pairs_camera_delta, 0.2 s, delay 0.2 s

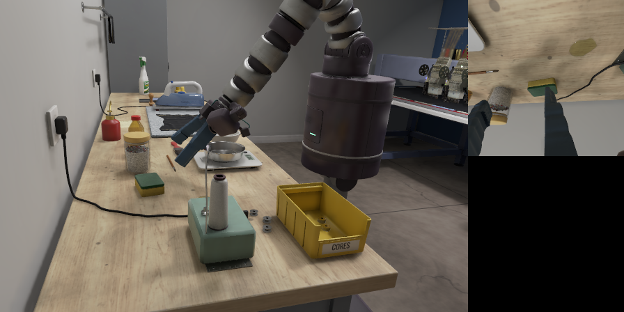R -147 11 978, -65 76 9, 34 39 -86, 116. Camera 416, 4 -95 -32

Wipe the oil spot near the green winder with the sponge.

position x=-45 y=+25 z=-45 rotation rx=-5.5 ry=-6.6 rz=-0.1
